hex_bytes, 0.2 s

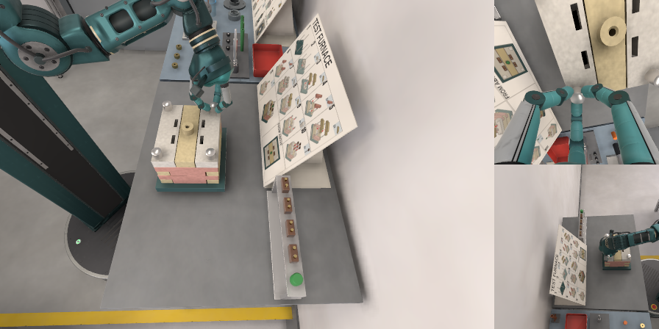R -61 452 465, -1 100 0, -72 0 69, 15, tips 0 -14 152, 15 8 152, -14 8 152. Base. Camera 605, 4 85 53, 100 -5 0

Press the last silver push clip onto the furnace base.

800800800800800800FE780071C89090C8928DA6F28938E7800800800
